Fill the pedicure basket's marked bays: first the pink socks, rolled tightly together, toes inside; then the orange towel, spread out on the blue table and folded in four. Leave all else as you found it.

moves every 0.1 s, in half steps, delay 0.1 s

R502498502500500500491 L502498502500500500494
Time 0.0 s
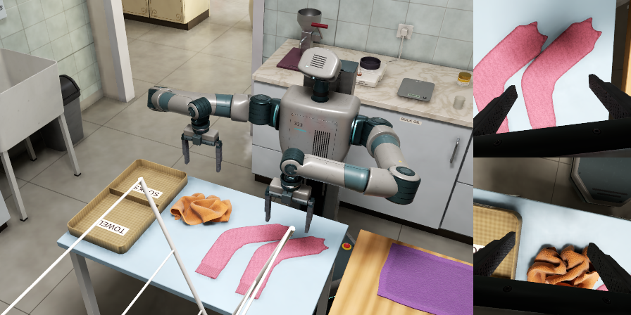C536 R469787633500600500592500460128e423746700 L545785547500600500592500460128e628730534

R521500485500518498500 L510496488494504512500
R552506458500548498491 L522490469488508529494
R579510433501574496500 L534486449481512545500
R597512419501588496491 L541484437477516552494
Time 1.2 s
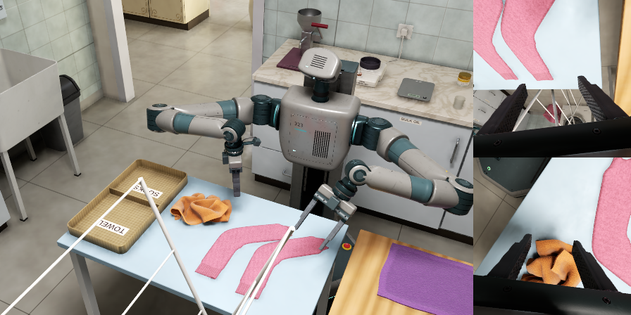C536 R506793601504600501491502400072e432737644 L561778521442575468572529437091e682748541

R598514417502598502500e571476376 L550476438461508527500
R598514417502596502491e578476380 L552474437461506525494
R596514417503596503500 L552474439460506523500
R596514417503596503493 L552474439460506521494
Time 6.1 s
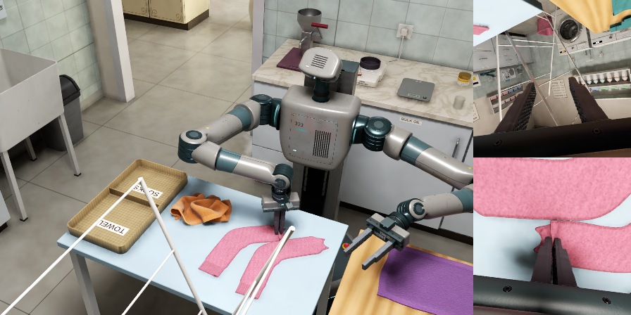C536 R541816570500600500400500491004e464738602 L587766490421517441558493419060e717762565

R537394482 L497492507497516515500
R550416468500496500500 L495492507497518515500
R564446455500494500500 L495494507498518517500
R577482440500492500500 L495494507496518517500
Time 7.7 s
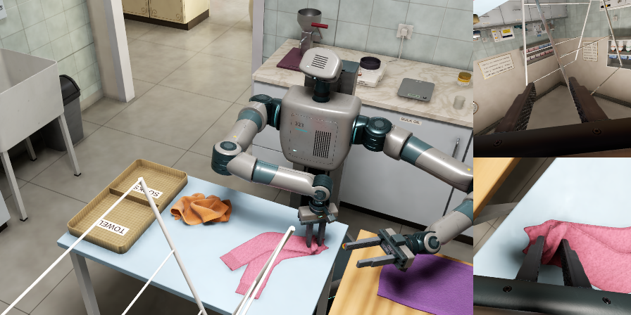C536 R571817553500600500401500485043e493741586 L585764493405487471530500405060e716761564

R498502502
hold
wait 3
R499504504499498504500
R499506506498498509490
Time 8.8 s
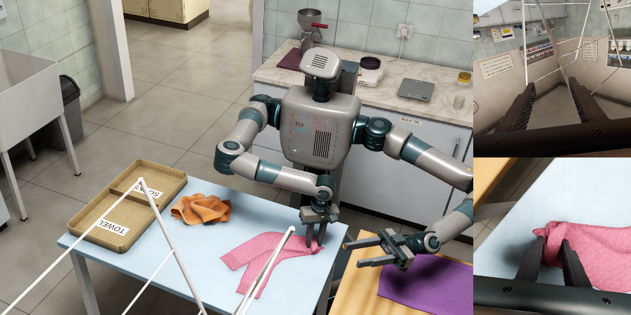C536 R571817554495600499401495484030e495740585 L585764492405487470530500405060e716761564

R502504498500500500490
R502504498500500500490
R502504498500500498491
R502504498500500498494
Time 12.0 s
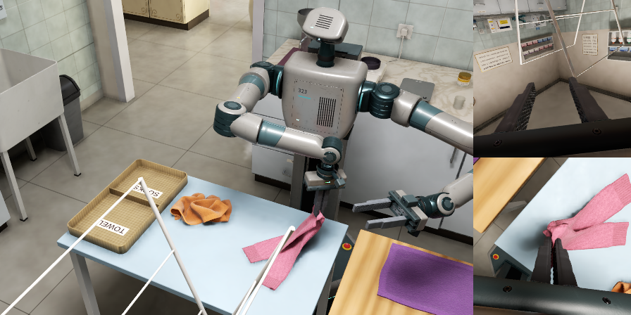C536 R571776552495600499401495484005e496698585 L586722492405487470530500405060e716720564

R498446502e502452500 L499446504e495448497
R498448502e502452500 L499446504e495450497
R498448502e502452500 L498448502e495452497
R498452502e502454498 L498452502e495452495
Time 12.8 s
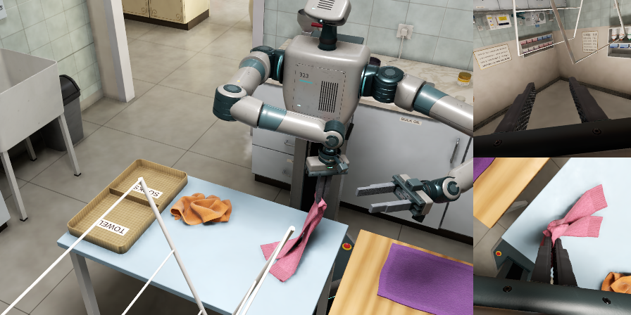C536 R571764552495600499401495484005e496685585 L586709492405487470530500405060e716707564

R498496502
hold
hold
R481454498500484498500 L490492521500504500503
R466412493502468498500 L482490537500508502505
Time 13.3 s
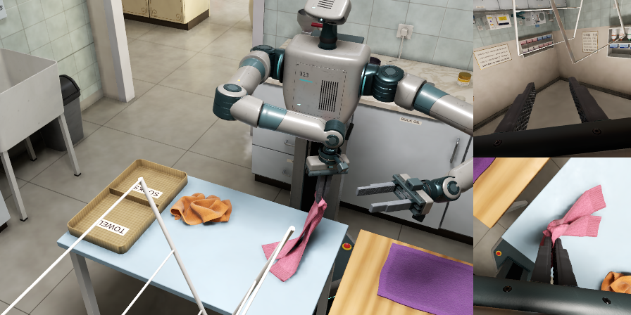C536 R571762552495600499402495483005e496684585 L585709493405487471529500404063e716706564

R452376488502454498500 L474490549500510502500
R448366489502450498500 L471490556500512502503
R446364488502448498500 L471488556500512502500
R444366488502448500500 L473488555500512502500
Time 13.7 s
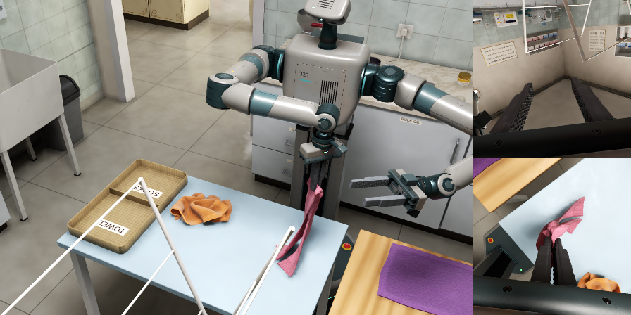C536 R564745550497600499408497461005e491676588 L582708499404486476525501403068e716706564

R439370485502448500500 L473488555500512502500
R435378484502448500500 L473488555500512502505
R428390481502446500500 L471488556500512502500
R420400481502444498500 L471488556500512502500
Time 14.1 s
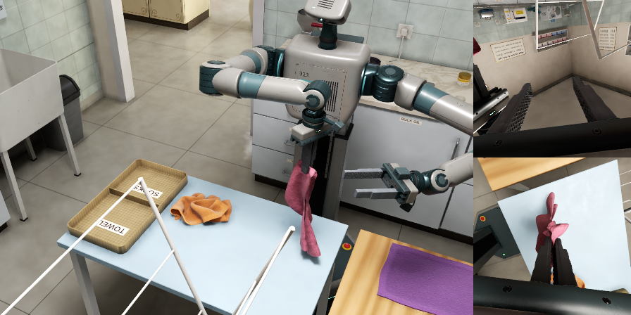C536 R553723547498600499425498434005e484666594 L577706508403485482518502402073e716706564

R413412478502444498500e468462532 L471488556500512502500
R407422478502444498500e469456536 L471488556500512500505
R402430475500444500500e473460533 L472488558500512500500
R400436473500442500500e475458534 L474488557500512502500
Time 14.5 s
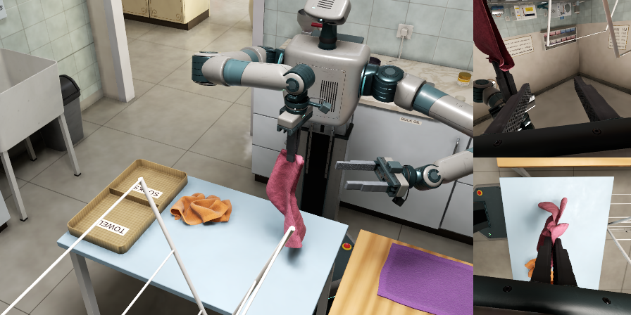C536 R539710542500600500448500414005e478660600 L573704517402485489511502401078e715706563

R395440472500442500500e478468530 L474490557502514502500
R400444473502446500500e484468528 L475490553502512502500
R426460482500460500500e491480516 L480492539500510500500
Re498488509 L489494523500506500503
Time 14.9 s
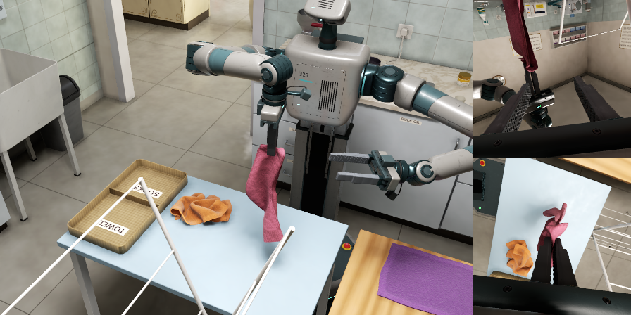C536 R524701538501600500475501403005e475654605 L569703524401484495505503400078e714706562

R484490500500490500500
hold
R499496504500498500500
hold
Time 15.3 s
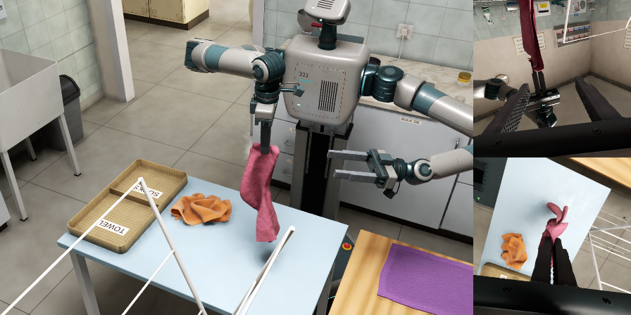C536 R522700537501600500479501402005e474654605 L569703525401484496503503400081e713706561

hold
hold
hold
hold
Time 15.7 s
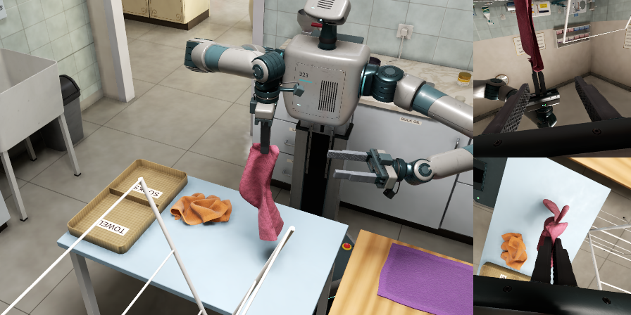C536 R522700537500600500479500402005e474654605 L569703525401484496503503400081e713706561

hold
B500499500
B498494499
B496484498
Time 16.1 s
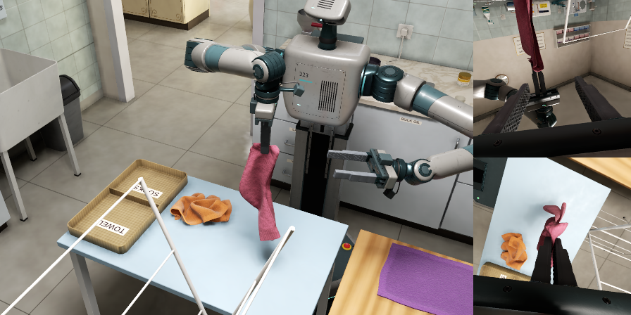C536 R521700537500600500479500402005e474653606 L568703526401484496503503400081e712706562

B493472497
B491461497
B488452495
B486445494
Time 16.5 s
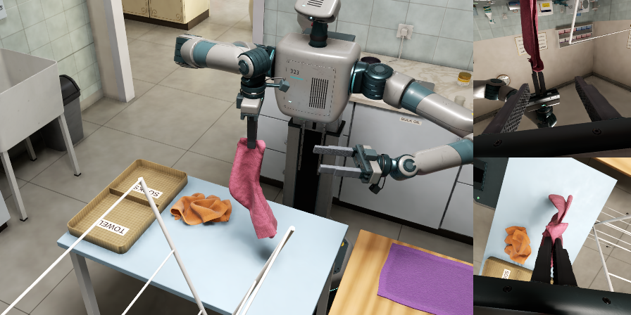C536 R507700548500600500478500402005e459654618 L553703536401484497502503400081e698706570

B485440494
B485437494
B484436494
B484437493
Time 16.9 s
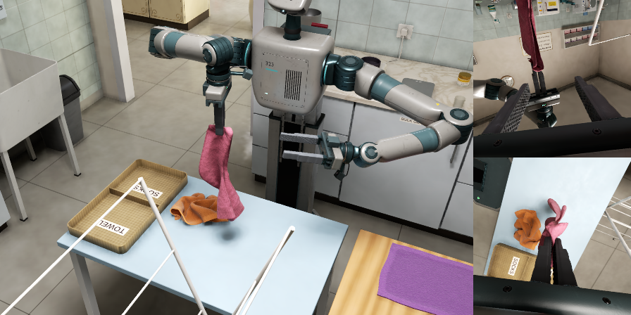C536 R482700567500600500476500403005e437654636 L529703554401484499500503400081e675706585

B485439493
B486443494
B487449495
B490457496
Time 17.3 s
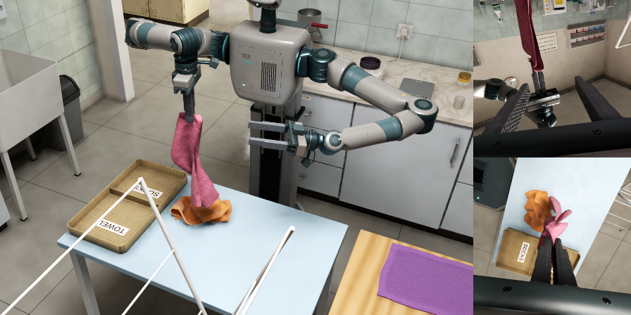C536 R462700583501600500475500403005e421654651 L508703569401484501499503400081e657706596

B492467496
B495478497
B497489499
hold
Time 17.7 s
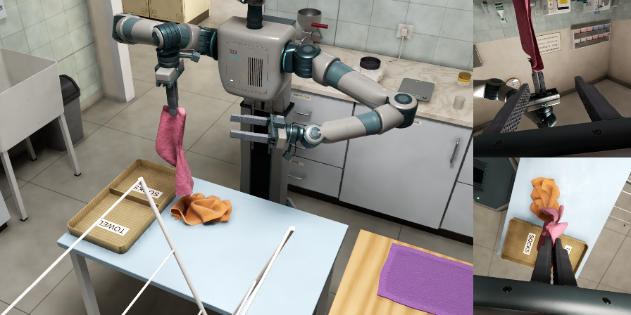C536 R450700592501600500474500403005e407654662 L496703578401484502498503400081e643706605

hold
hold
hold
hold
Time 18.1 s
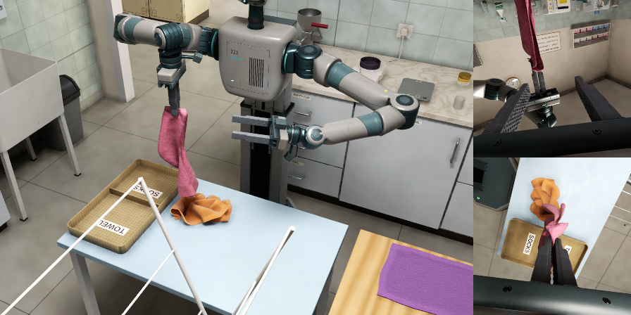C536 R452700591500600500474500403005e408654662 L498703577401484502498503400081e644706605

hold
hold
hold
hold
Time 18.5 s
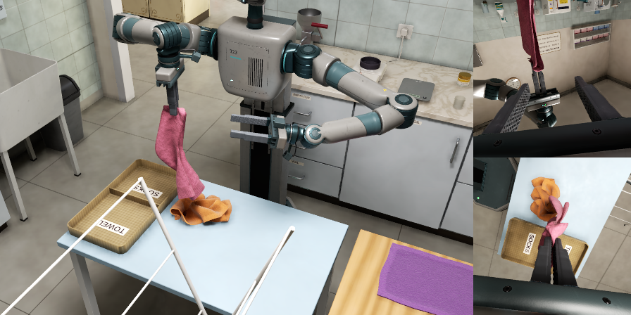C536 R451700592501600500474500403005e407654662 L497703577401484502498503400081e643706605

R499498504 L499498504
hold
hold
hold
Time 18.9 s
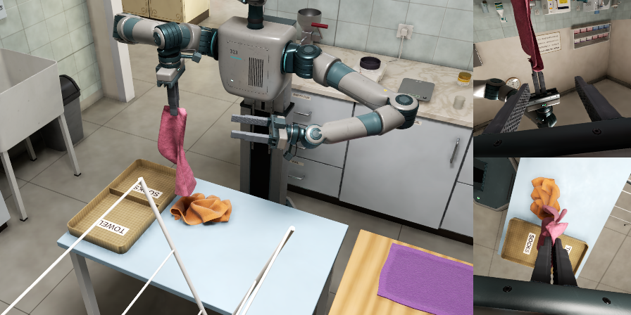C536 R451700592500600500474500403005e407654663 L497703577401484502498503400081e643706605

hold
hold
hold
hold
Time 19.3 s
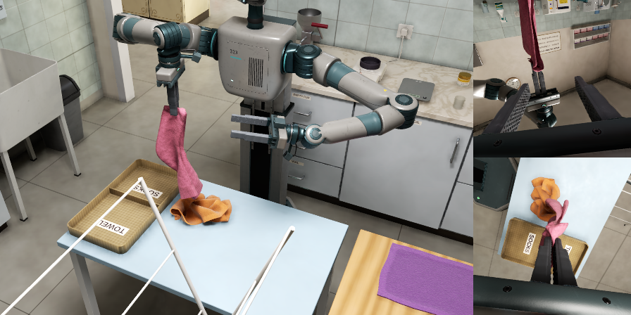C536 R451700592500600500474500403005e407654662 L497703577401484502498503400081e643706605

hold
R509498502 L455500518498510500500
R520498498 L411504534498518500500
R528498496 L373508545496526499500e383494418
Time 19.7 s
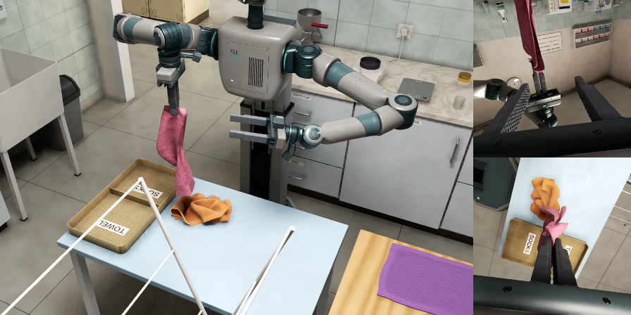C536 R452700592500600500474500403005e408653662 L492703579401484506494503400081e639707602

R527500494 L361510549496528499500e364490416
R530498495 L360508550496528499500e359476421
R532498497 L364506553496526499500e360474431
R534496498 L383500545498518498500
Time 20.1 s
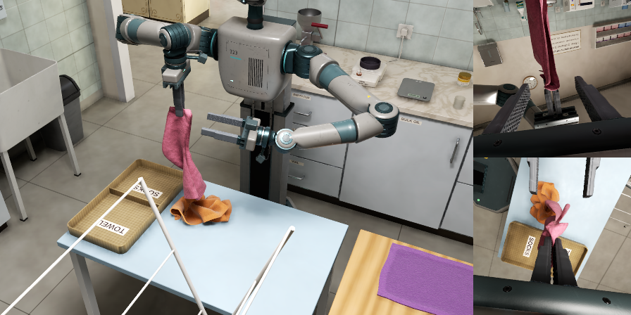C536 R456700590500600500474501403005e411653660 L473705585403484520480501402081e623705592

R532496497 L404494536
R532498497 L418488529
R532498497 L428488524500500500474
R522498499 L447490518
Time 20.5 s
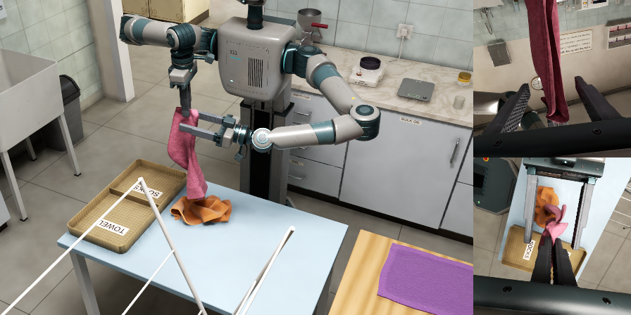C536 R462700589500600500474500403005e415653658 L455704591405485526474500403079e604704584

L468494511500500500460
L485496505500500500471
R501498504 L493496506500500500461
L495496505
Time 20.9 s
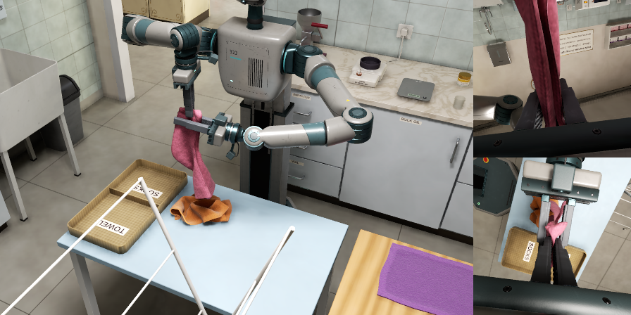C536 R464700589500600500474500403005e416653657 L451703592405485526474500404005e600705583

L495496505
hold
L493498506
hold
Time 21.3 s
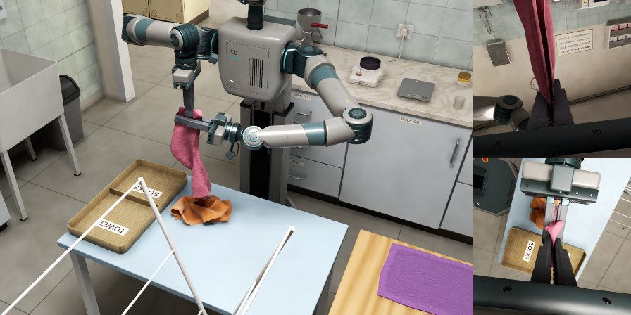C536 R464700589500600500474500404005e416652657 L451703592405485526474500403005e600706583

hold
hold
hold
hold
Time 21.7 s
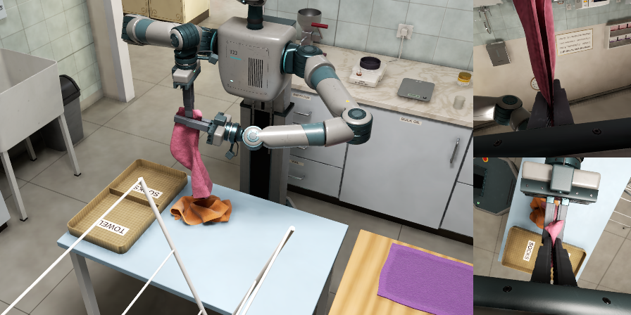C536 R463700589500600500474500404005e416652657 L451703592405484526474500403005e600706583

R503492503498498500522
R501482506498500500525
R488454509e509468512
R470428513500500498500e508448525 L499496504506500499500
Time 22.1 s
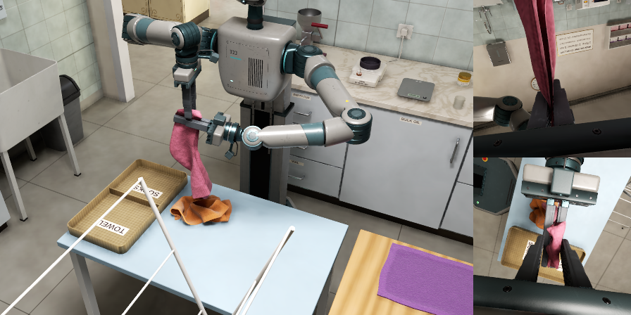C536 R464698589500600500474500403030e417651658 L450703592405485526474500403005e599706583

R456410516e509438531 L498496502541504491500
R451410519e510438535 L498496502584508483500
R453426519e507452529 L498496500616510478500
R454446516 L500496500632512477500
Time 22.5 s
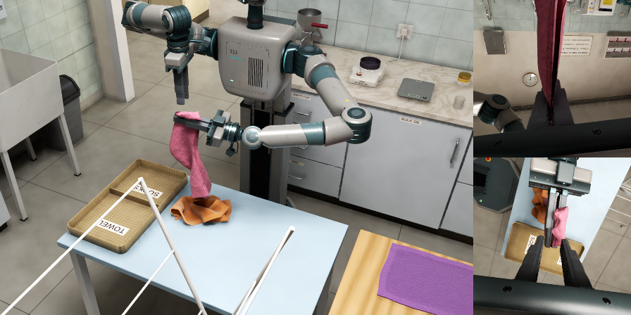C536 R458686591500600500474500403030e417643662 L450703592404483524472527408005e599705583

R456464514 L500498498636514478500
R458474514e493486516 L500498498638514477500
R470482511 L498498498639516479500
L498498500639516481500e502512502
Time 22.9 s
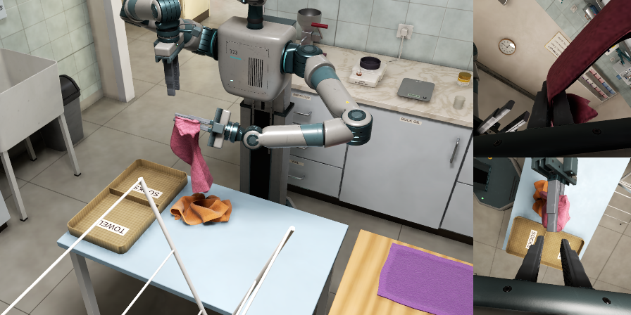C536 R451680592500600500474500403030e416638666 L450703591403480517475585454005e600707583

L498498502640516483500
R499498504 L500498500640514483500e500514502
L498498500638514485500
L498498500638514485500e498506500
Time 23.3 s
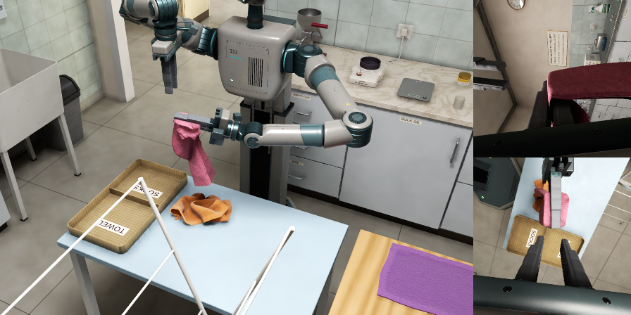C536 R450679593500600500474500403030e416637668 L450703590402480508484591538005e601710583

L498500502639516487500
L498500502637514490500
L498500502638514492500e496498499
L498500500638512492500
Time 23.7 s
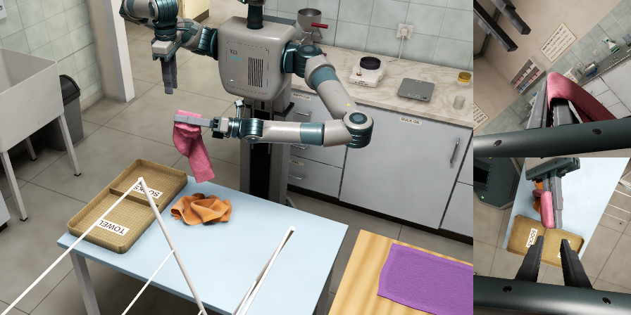C536 R450679593500600500474500403030e416637668 L450703590402482502493548588005e601710584

L498500500638512492500
L498502502638510494500
L500502500636510494500
L500502502636508496500
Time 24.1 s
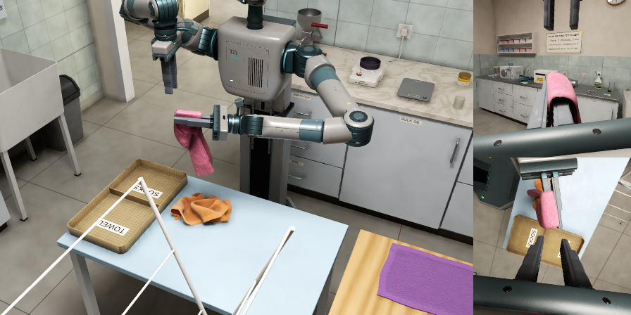C536 R449679593500600500474500403030e416637668 L450703590401487495500465594005e601709583

L500502502636508496500
L498502502636506496500
L498502502636504496500
L499504504634504497500
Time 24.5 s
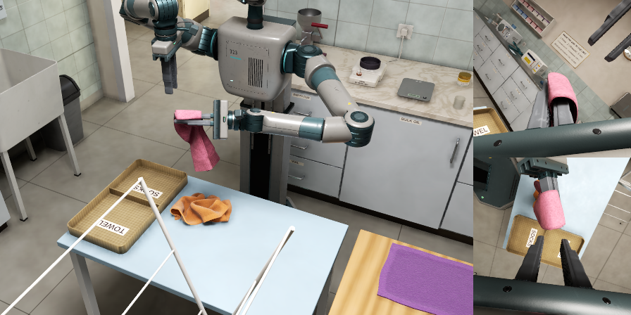C536 R450679593500600500474500403030e416637668 L450704589400494492502410544005e601709583

L499502504634502497500
L499504504635500498500
L499502504637500498500
L499504504637498498500
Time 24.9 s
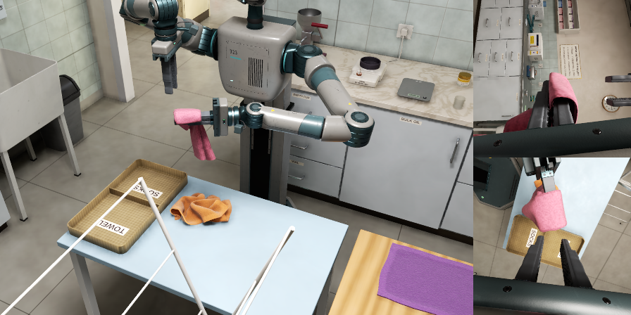C536 R450679593500600500474500403030e416637668 L450705590400502491501404471005e601710583

L499502504634496497500e498500498
L499502504634496497500
L499502506634494497500
L499502506630494495500
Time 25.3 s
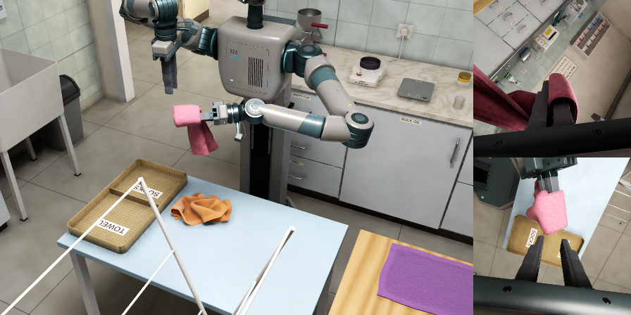C536 R450679593500600500474500403030e416637668 L450705590401509493501450413005e600711583

L499500506594496497500
L501498504553498498500
L501498504
hold
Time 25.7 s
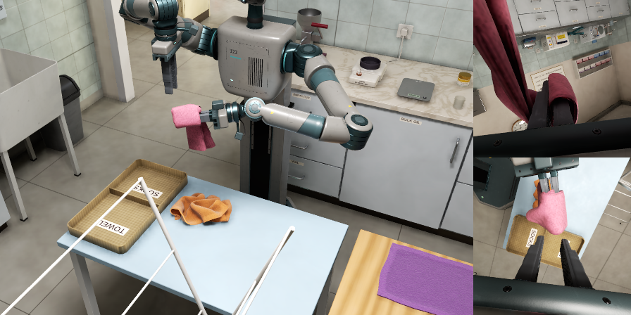C536 R450679593500600500474500403030e416637668 L450706590401512496503489401005e600712583

hold
hold
hold
hold
